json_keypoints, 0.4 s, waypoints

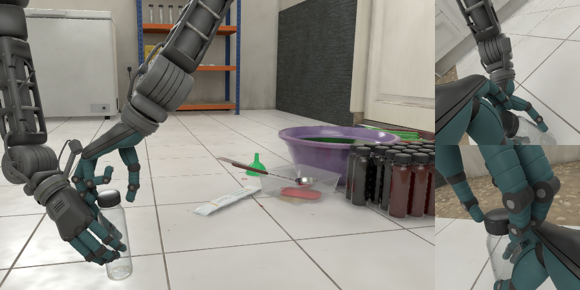R 259 -111 73, 13 68 -72, 96 -27 -7, 36, tips 16 20 124, 21 70 125, 4 71 125, -13 66 121. L 263 -118 167, 0 1 -100, 58 81 1, 51, tips 15 -14 124, 24 -79 125, 6 -80 125, -10 -40 66. Base. Camera 890 -313 380, -81 55 -19, 56 83 0
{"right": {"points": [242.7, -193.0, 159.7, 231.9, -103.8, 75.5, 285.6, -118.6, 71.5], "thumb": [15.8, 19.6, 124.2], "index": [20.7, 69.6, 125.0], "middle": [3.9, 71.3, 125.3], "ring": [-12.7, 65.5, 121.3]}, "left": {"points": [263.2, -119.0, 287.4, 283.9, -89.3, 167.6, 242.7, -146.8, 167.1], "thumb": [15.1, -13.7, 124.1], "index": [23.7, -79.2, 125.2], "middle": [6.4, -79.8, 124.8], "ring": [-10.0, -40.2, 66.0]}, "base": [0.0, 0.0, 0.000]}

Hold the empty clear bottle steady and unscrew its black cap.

{"right": {"points": [242.1, -193.0, 159.9, 238.7, -105.6, 75.2, 277.8, -116.4, 72.3], "thumb": [15.2, 47.8, 116.2], "index": [19.4, 55.3, 121.1], "middle": [4.1, 62.9, 122.8], "ring": [-12.2, 61.4, 120.1]}, "left": {"points": [262.6, -122.2, 287.1, 273.7, -105.9, 167.3, 251.6, -136.8, 167.0], "thumb": [17.1, -42.3, 119.2], "index": [22.7, -62.4, 123.3], "middle": [5.4, -63.6, 122.2], "ring": [-10.0, -40.2, 63.0]}}
